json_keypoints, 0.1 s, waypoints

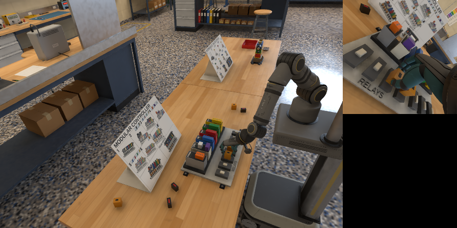R 362 333 62, 1 0 -100, 100 -5 1, 26, tips 12 20 104, 17 58 105, 3 59 105. Base. Camera 234 1105 889, 39 -70 -60, -89 -44 -7
{"arm": {"points": [361.3, 333.4, 181.7, 339.0, 334.2, 61.6, 385.0, 331.9, 61.8], "thumb": [12.0, 19.9, 104.2], "index": [16.7, 58.2, 105.0], "middle": [3.3, 59.0, 104.6]}, "base": [0.0, 0.0, 0.000]}

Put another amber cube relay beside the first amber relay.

{"arm": {"points": [362.2, 334.0, 181.0, 343.5, 334.0, 61.1, 380.5, 332.2, 61.0], "thumb": [12.5, 22.9, 103.2], "index": [16.7, 56.8, 104.5], "middle": [3.3, 58.5, 104.1]}, "base": [-0.8, -0.5, 0.000]}
